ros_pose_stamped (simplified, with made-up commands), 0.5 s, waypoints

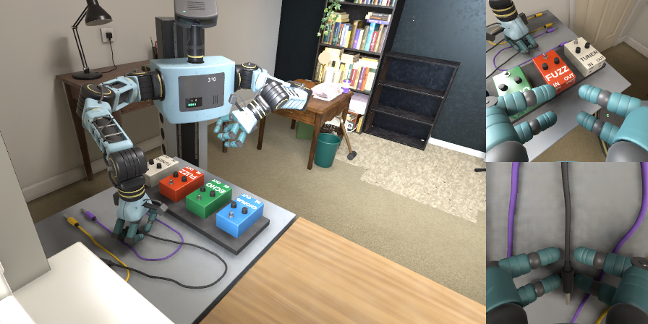R 586 -395 732, 0 0 -100, 67 -74 0, 13, tips 19 -15 109, 19 15 109, -19 15 109, -19 -15 109. L 467 -108 898, -16 -78 -60, -98 20 0, 23, tips 19 20 109, 19 -20 109, -19 -20 109, -19 20 109. Base. Camera 1226 -498 1324, -73 47 -50, 51 86 6
right_pose: {position: {x: 0.5862, y: -0.3946, z: 0.7321}, orientation: {x: -0.934, y: -0.358, z: 0.000, w: 0.000}}
right_gripper: {position: 0.0134}
right_thumb: {thumb_x: 0.0186, thumb_y: -0.0147, thumb_z: 0.1086}
right_index: {index_x: 0.0186, index_y: 0.0149, index_z: 0.1086}
right_middle: {middle_x: -0.0186, middle_y: 0.0152, middle_z: 0.1086}
right_ring: {ring_x: -0.0186, ring_y: -0.0152, ring_z: 0.1086}
left_pose: {position: {x: 0.4675, y: -0.1082, z: 0.8982}, orientation: {x: 0.565, y: -0.693, z: 0.284, w: 0.345}}
left_gripper: {position: 0.0232}
left_thumb: {thumb_x: 0.0186, thumb_y: 0.0198, thumb_z: 0.1093}
left_index: {index_x: 0.0186, index_y: -0.0196, index_z: 0.1091}
left_middle: {middle_x: -0.0186, middle_y: -0.0195, middle_z: 0.1090}
left_ring: {ring_x: -0.0186, ring_y: 0.0195, ring_z: 0.1091}
base: {forward: 0.0000, left: 0.0000, turn_left: 0.000}

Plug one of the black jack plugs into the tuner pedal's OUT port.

right_pose: {position: {x: 0.5867, y: -0.3957, z: 0.7261}, orientation: {x: -0.934, y: -0.357, z: 0.001, w: 0.001}}
right_gripper: {position: 0.0003}
right_thumb: {thumb_x: 0.0186, thumb_y: -0.0060, thumb_z: 0.1093}
right_index: {index_x: 0.0186, index_y: 0.0071, index_z: 0.1093}
right_middle: {middle_x: -0.0186, middle_y: 0.0150, middle_z: 0.1094}
right_ring: {ring_x: -0.0186, ring_y: -0.0139, ring_z: 0.1094}
left_pose: {position: {x: 0.4684, y: -0.1083, z: 0.8976}, orientation: {x: 0.566, y: -0.693, z: 0.284, w: 0.345}}
left_thumb: {thumb_x: 0.0186, thumb_y: 0.0200, thumb_z: 0.1094}
left_index: {index_x: 0.0186, index_y: -0.0195, index_z: 0.1091}
left_middle: {middle_x: -0.0186, middle_y: -0.0198, middle_z: 0.1092}
left_ring: {ring_x: -0.0186, ring_y: 0.0195, ring_z: 0.1092}
